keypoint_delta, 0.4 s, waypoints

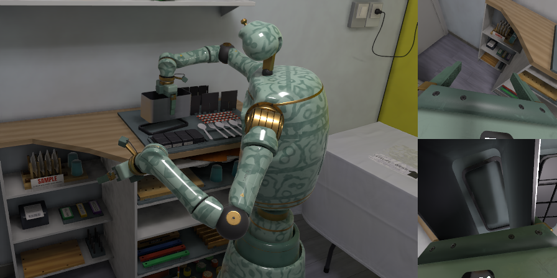R -149 684 1788, -1 100 1, 60 1 -80, 102. L -253 689 1184, -64 57 52, 62 -1 78, 110. Base. Camera 782, 3 42 91, 100 -7 0

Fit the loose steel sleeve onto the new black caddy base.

R550501385517502495484500501 L500500500 B500500500
